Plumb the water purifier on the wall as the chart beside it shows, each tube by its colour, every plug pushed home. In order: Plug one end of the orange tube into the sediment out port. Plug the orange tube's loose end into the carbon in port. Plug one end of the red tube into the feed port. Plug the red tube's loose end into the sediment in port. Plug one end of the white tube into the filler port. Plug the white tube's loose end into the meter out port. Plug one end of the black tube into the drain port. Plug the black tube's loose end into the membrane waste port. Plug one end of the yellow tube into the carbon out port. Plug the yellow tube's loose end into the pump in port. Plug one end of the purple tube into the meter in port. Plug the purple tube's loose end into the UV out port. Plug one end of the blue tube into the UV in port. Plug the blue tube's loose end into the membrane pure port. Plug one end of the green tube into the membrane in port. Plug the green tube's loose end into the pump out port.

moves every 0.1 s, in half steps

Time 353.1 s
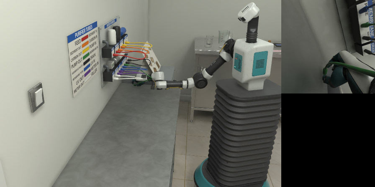C524 R490711767458571556411454493012t514528624i515567626m506544574r490540566l479539560e611692741

Rt503523493i503477492l500500497
Rt504529488i505472487m500500497r500500497l501500497
Rt502520493i503481492m500500497r500500497l501501497
Rt502517494i503484494m500500497r500500497
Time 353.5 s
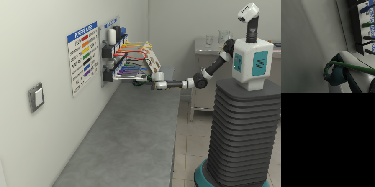C524 R490711767458572556411454493001t515535623i516559624m506544570r490540562l479539556e611692741

Rt503519492i504481492m500500497r500500497l500500498
Rt503522491i504479491m500500497r500500497l500500498
Rt503524490i503476489m500500497l500500498
Rt503526489i501474488m500500497r500501498l500501498
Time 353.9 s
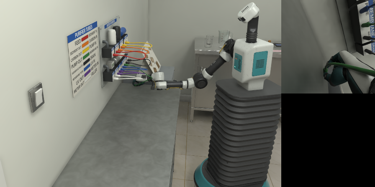C524 R490711767458571556412454493001t514536623i520560624m506544566r490540558l479540553e611692741

Rt504527488i501473487m500500497
Rt505528487i503472486m500501498l500501499
Rt505530486i504470485r499501499l500501499
Rm500501499
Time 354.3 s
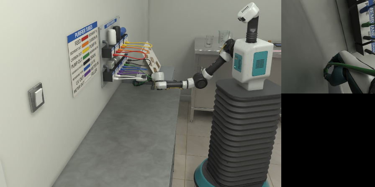C524 R490711767458572556412454493001t514536623i517559624m507545563r490541557l478541552e611692741

Rt505531485i505469484r500501499l500501499
Rt506532485r500502499
Rt505526489i504475488
Rt504518494i502482493m500501499r500501499
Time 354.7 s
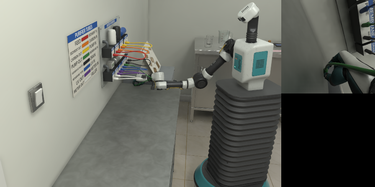C524 R490711767458572556412454493001t513536623i517559624m507545562r490543556l478542551e611692741

Rt504516495i502484494m500500499
Rt503511497i502489497m500500502r500499501l500499501
R500496498t502501499i500498499m500497506r500498506l500499503
Rt502494501i500505501m500498510r500499506l501498505
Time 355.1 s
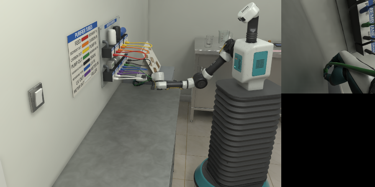C524 R490711767458571556412454493002t514535624i516560625m507544564r490542558l478541552e611692741

Rt501493501i499505501m500499507r500499508l501498507
Rt501493501i499505501r500499505
Rt501493501i499502500m500500502l500500504
Rm500500502r500500501
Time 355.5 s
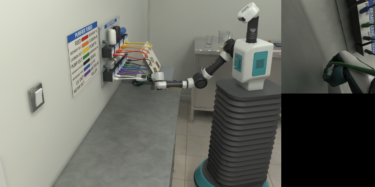C524 R490711767458571556412454493009t514531624i515566626m507543571r490540565l479539559e611692741

Rt502494501i500499499m500500502r500500501
Rt502494501m499501502
R502500499t502497501i501498500
Rt502504500i501494499m500500499r500500499l501500498
Rt502509498i501490497m500500497r500500497
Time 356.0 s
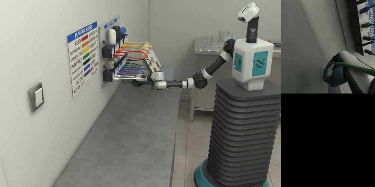C524 R490711767458571556412454493008t514530624i516563625m506544574r490540566l479539559e611692741

Rt503514496i502486496l501500497
Rt503518493i503482493m500500497r500500497
Rt502513496i502487496m500500497r500500497l500500498
Rt502514495i502486495m500500497r500500497l500500498
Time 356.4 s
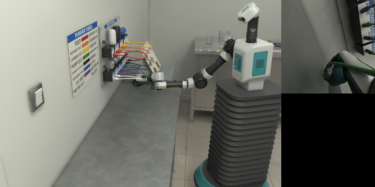C524 R490711767458572556411454493002t515535623i516560624m506544570r490540562l479540556e611692741

Rt502515495i502485494m500500497r500500497l500500498
Rt503517494i503483493m500500497r500500497l500501498
Rt503518494i503482493m500500497l500501498
Rt503519493i503482493m500500497r500501498l500501498
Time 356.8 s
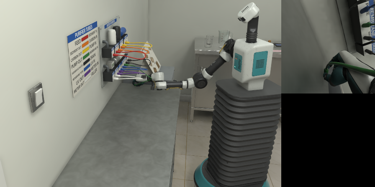C524 R490711767458571556412454493002t514535623i516559624m506544566r491540559l479540554e611692741

Ri503481493l500501498
Rt503520492i504480492m500501498r499501498
Rt503521492i504479491r499501499l500501499
hold
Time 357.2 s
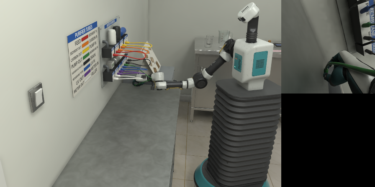C524 R490711767458571556412454493002t514535623i518559625m506545563r490541557l478542552e611692741

Rt504523491i502477490r500502499
Rt504524491i502476490
Rt504525490i503475489
R504494499t504526489i504474488
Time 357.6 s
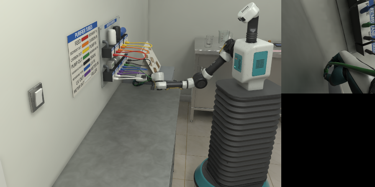C524 R490711767458571556412454493002t514535623i518559625m506545563r490543556l478542551e611692741

R514480502498502500500t505527489i504472487
R529462507t505528488i503472486
R548442522502502500500t506529487i505471486
R567432536504502501500t506530486i506470485
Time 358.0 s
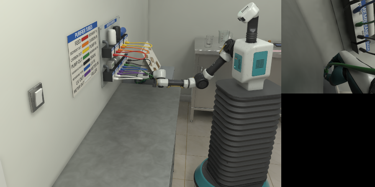C524 R495705769459572556411454494002t513535623i516559625m506545563r490543556l478542551e615694744

R588426543509502504500t506532485i506468484
R606424539517500506500t507535482i507466481
R614426521523496506500t507537481i507464479
R615420500525492508500
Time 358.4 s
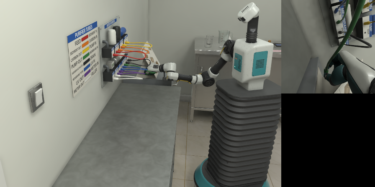C524 R515690778455564563413451488001t513535623i516558625m506545563r490543556l478542551e632695762

R598410479521490507500
R569396472514488503500i507464479
R509388488500494498500
R454386511489498493500
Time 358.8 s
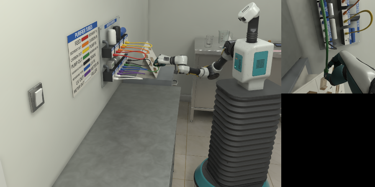C524 R528670775449557564416450477001t512535623i516559625m506545563r490543556l478542551e639687778

R420388521482498491500
R412392521480494491500
R418386512482486491500
R431378505486476490500
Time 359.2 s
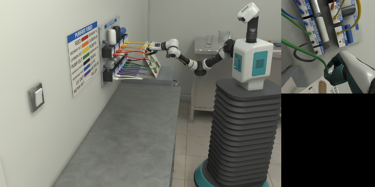C524 R511649778451569554414454480001t512535623i516559625m506545563r490543556l478542551e614677773

R451370500493464494500
R468370496501456496500
R490378499511452499500
R506394501520450503500
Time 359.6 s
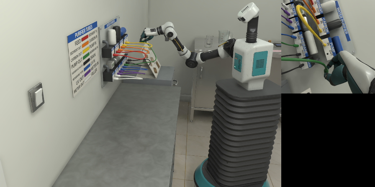C524 R503624777441571538421458456001t512535623i516558625m506545563r490543556l478542551e600660774

R520416503530450505500
R526430503535450507500
R526450503537452507500
R518464501537454507500
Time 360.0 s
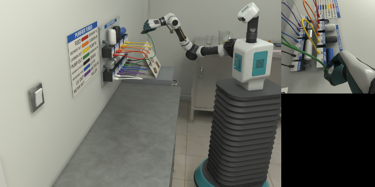C524 R506609778426560531444470423001t512535623i516558625m506545563r490543556l478542551e603648784

R499488498536458505500
R479510495534462504500
R456534485531466502500t509537480
R442548477527470501500
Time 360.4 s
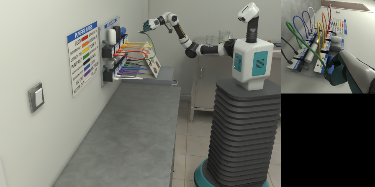C524 R502611777417551522468490406001t512535623i516559625m506545563r490543556l478542551e600645781

R434552469518476501500
R436550469512484501500
R449540475506492500500
R460530479
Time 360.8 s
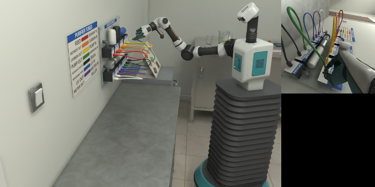C524 R489622770414549516481499402001t513536623i516559625m506545563r490543556l478542551e591646769

R478514488502500500500
R493504494
hold
hold
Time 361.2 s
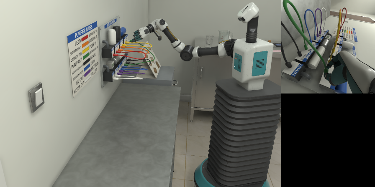C524 R485624769414549516481500402001t513536623i516559625m506545563r490543556l478542551e589646766

hold
hold
hold
hold
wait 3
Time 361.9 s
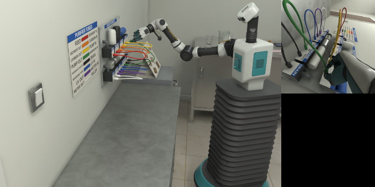C524 R485624769414549516481500402001t513536623i516559625m506545563r490543556l478542551e589646766

hold
R499496496
R495498495
R493498496
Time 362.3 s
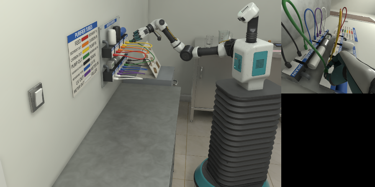C524 R484625769414549516481500402001t513536623i516559625m506545563r490543556l478542551e589646766

R494496499
R494496500
R496496501
R496494499499500496500
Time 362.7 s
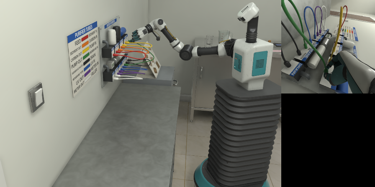C524 R482625769414549516481500402001t513536623i516559625m506545563r490543556l478542551e587644764

R498492500500500494500
R498490500500498492500
R500492500498498491500
R500492500498500491500
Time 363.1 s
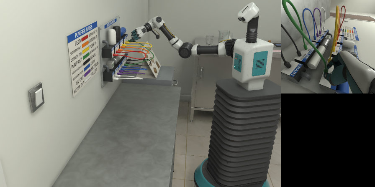C524 R482624769417554515482500402001t514536623i516559625m506545563r490543556l478542551e585639762

R500494500500500494500
R498494500
R498496500
R498496500
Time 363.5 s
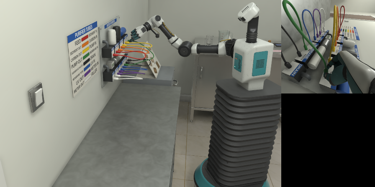C524 R482624769419556514483500402001t514536623i516559625m506545563r490543556l478542551e584637760

hold
hold
R500498500
hold
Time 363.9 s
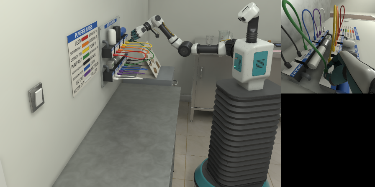C524 R481624769419556514483500402001t514536623i516559625m506545563r490543556l478542551e584636760

hold
R496496501t506536481
R491498502
R491498502
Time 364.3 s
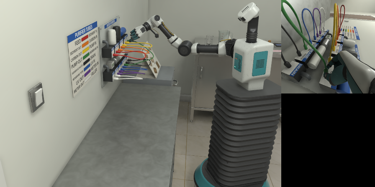C524 R481624769419556514483500402001t514536623i516559625m506545563r490543556l478542551e583635759

R491496504
R487498503
R486498505
R484500504
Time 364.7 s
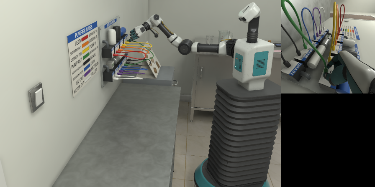C524 R479623770419556514483500401001t515536623i516559625m506545563r490543556l478542551e582633758

R484500504
hold
hold
R498498501
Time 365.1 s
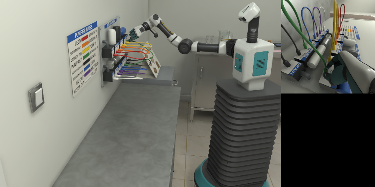C524 R479623770419557514483500401001t515536623i516559625m506545563r490543556l478542551e582631758

R502498500
R506498500
R511498499
hold
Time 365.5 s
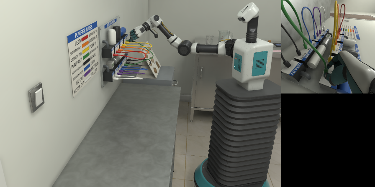C524 R479624770418556514483500402001t513536623i516559625m506545563r490543556l478542551e583634759

R509496498
hold
hold
R502496499t506528488i506471486
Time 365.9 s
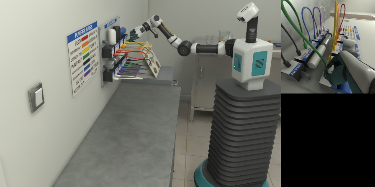C524 R479624770418556514482500402001t513536623i516559625m506545563r490543556l478542551e583635759

R499496498t502510497i502490497
Rt500499500i500501500
Rt500497500i500503500
Rt499496500i499504500
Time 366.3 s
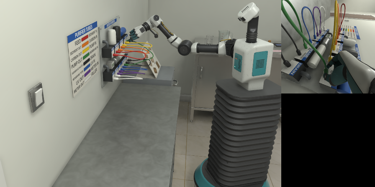C524 R479624770418556515482500402006t513533624i516562625m506545563r490543556l478542551e583634759

R504494499t500490500i499509500m500499505r500498503l501498503
R521482499t501491501m500499504r500497504l500499503
R544466497t502495501i500504500m500499508r500500505l500498505
R566454494m500500505r500499503l500499503
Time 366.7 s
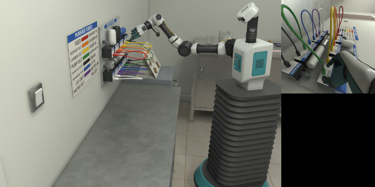C524 R484620770418556515482500402017t514524625i515570626m506543570r490541561l478540556e584636761

R577446489498500501500i500499500m500501504r500500502
R586444487m500500502r500500502l501500502
R592448486498502501500m500500502r500500502
R587458483m500500502r500500502
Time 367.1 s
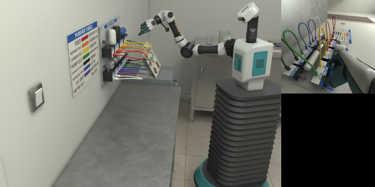C524 R502610768418555515481499402017t515524625i515569626m507543573r490541563l479540558e590642771

R578470478500498498500r500500502l500500502
R564480477r500500502
R549486479501498496500
R528492487500498498500r500499501
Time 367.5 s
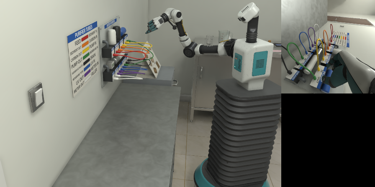C524 R513606764418556515482500402017t515524625i515569626m507544574r490541565l478539560e597643779

R512494493
hold
hold
B496502500
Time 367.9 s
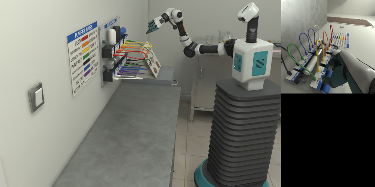C524 R514606764418556514483500402017t515524625i515569626m507544574r490540566l479539560e598643780

B485506500
B470512500
B459516500
B454518501
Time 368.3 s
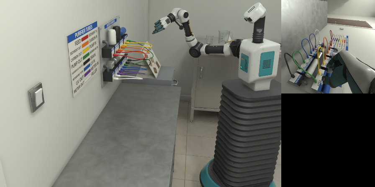C524 R528606761418556514483500402017t515524625i515569626m507544574r490540566l479539560e610642779

B458517501
B469513500
B486506500
hold
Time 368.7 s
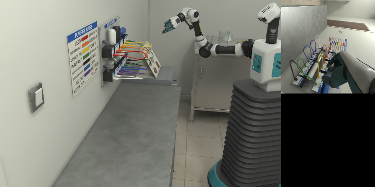C524 R541605759418555514483500401017t515524625i515569626m507544574r490540566l479539560e623643776

hold
R497498497
hold
hold
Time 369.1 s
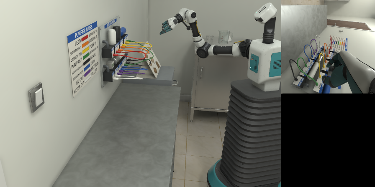C524 R539606759418556514483500402017t515524625i515569626m507544574r490540566l479539560e623643776

hold
hold
hold
hold
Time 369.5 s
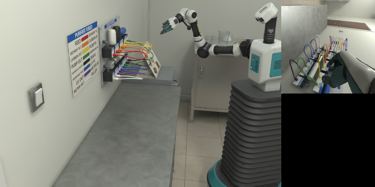C524 R539607759418556514483500401017t515524625i515569626m507544574r490540566l479539560e623643776

hold
Rt500490500i500510500
Rt500478500i500522500
Rt500475500i500525500
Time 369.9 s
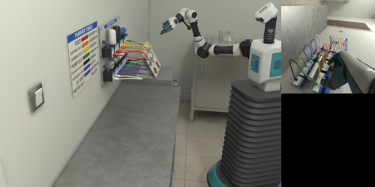C524 R539606759418556514483500401040t515510625i515585626m507544574r490540566l479539560e623643776

hold
hold
hold
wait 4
R505496497
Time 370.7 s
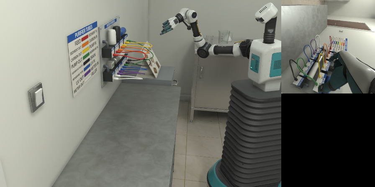C524 R539606759418556514483500401057t515497625i515596626m507544574r490540566l479539560e623643776

hold
hold
hold
hold
